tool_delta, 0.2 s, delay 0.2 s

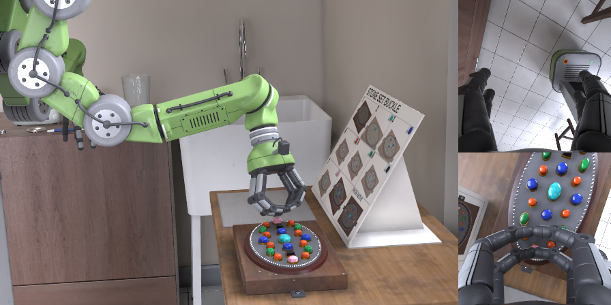R 87 476 1459, 17 91 -39, -91 0 -40, 0, tips 18 -7 131, 18 5 131, -18 6 132, -18 -6 132. L -458 455 2163, 0 100 0, 48 0 -88, 126, tips 18 74 147, 18 -74 147, -18 -74 147, -18 74 147. Base. Camera 541, -1 23 97, 100 4 0

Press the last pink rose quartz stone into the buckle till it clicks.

R495501518t500503499i500496498m500496497r500505497 L500500500 B500500500
